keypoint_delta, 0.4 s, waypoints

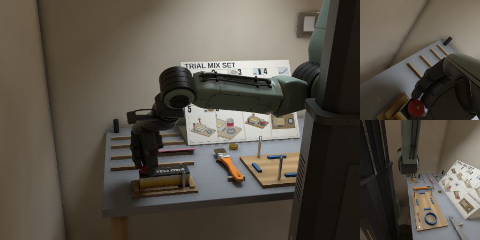R -84 399 778, -2 100 -1, -46 0 89, 30, tips 17 31 148, 31 79 150, 9 82 151, -13 51 68. Base. Camera 472, 0 33 94, 100 -1 0

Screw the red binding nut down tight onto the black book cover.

R500500500515500500486499500t502497500i500506499m499502499r500497511 B500500500
